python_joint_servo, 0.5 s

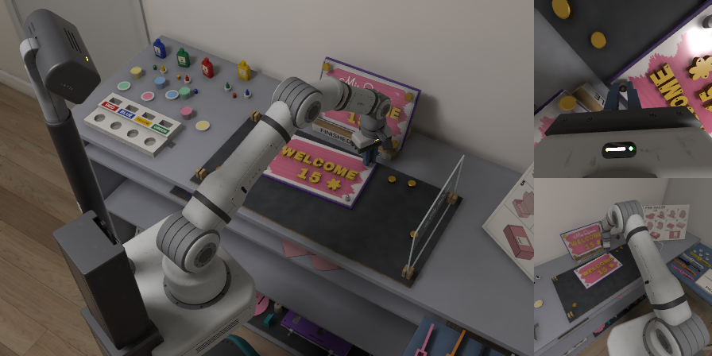R joints -6 59 71 0 50 -72, 726 66 44, 0 0 -100, -98 22 0, 13. Torso joints 533. Base. Camera -318 -828 1487, 40 54 -74, 77 -63 -5
arm.servo_j([-0.100, 1.027, 1.243, -0.002, 0.871, -1.250])
arm.gripper.move(0.013)
torso.move(0.533)
base.move(0.000, 0.000, 0.000)

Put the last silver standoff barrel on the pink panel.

arm.servo_j([-0.100, 1.043, 1.235, -0.002, 0.865, -1.250])
arm.gripper.move(0.028)
